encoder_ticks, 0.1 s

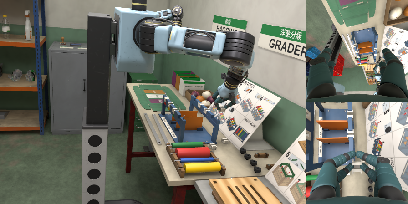R joints 94 39 -115 102 103 -40 53, 469 -45 191, 6 48 -87, 100 -1 6, 0, tips 19 -9 128, 19 5 126, -19 15 130, -19 -16 130. L joints 139 101 -123 115 -67 104 11, 334 370 360, -8 -38 -92, 98 -21 0, 112, tips 19 66 131, 19 -66 131, -19 -66 131, -19 66 131. Torso joints 814. Base. Camera -126 -1148 620, 22 91 -35, 98 -20 10
3114,2490,734,3205,3222,1593,2652,0,19,-9,128,19,5,126,-19,15,130,-19,-16,130,3630,3194,653,3358,1286,3234,2178,112,19,66,131,19,-66,131,-19,-66,131,-19,66,131,814,0,0,2048

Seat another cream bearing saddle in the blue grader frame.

3078,2437,738,3174,3239,1613,2650,14,19,-16,130,19,14,130,-19,14,130,-19,-14,129,3631,3194,653,3359,1287,3235,2180,112,19,66,131,19,-66,131,-19,-66,131,-19,66,131,813,0,0,2048
